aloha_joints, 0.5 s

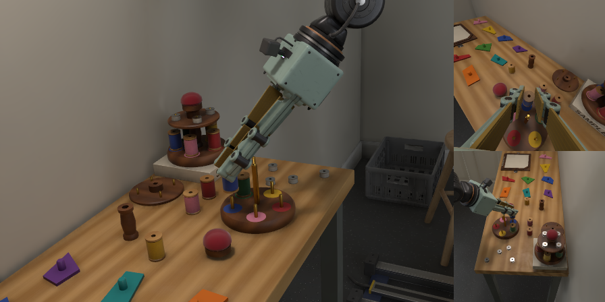R joints 35 54 106 -151 24 -14, 794 -606 115, 42 -52 -74, -78 -63 0, 27. Torso joints 160. Camera 1490 -178 487, -78 -48 -39, -49 87 -9
[0.604, 0.944, 1.849, -2.641, 0.411, -0.247, 0.15, 0.160]

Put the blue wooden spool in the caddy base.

[0.604, 0.954, 1.845, -2.646, 0.414, -0.241, 0.11, 0.160]
